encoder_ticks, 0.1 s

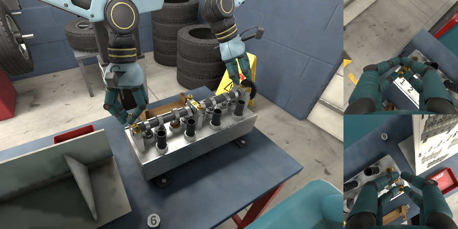R joints 106 31 -122 116 -105 70 29, 440 -125 193, 25 -15 -96, -52 -86 0, 2, tips 19 -11 129, 19 7 128, -19 13 131, -19 -12 131. L joints 88 57 -110 129 -131 89 32, 433 258 195, 37 35 -86, 70 -72 1, 1, tips 19 9 129, 19 -8 128, -19 -13 131, -19 12 131. Torso joints 804. Base. Camera 800 -192 509, -66 35 -66, 47 89 0
3250,2396,654,3369,856,2842,2379,2,19,-11,129,19,7,128,-19,13,131,-19,-12,131,3053,2698,795,3510,553,3059,2412,1,19,9,129,19,-8,128,-19,-13,131,-19,12,131,804,0,0,2048

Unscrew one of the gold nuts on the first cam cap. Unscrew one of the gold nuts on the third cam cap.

3282,2461,616,3419,817,2707,1966,0,19,1,124,19,-8,120,-19,-11,119,-19,11,119,3009,2585,874,3362,722,3210,2725,0,19,-3,123,19,9,119,-19,10,119,-19,-10,119,803,0,0,2048
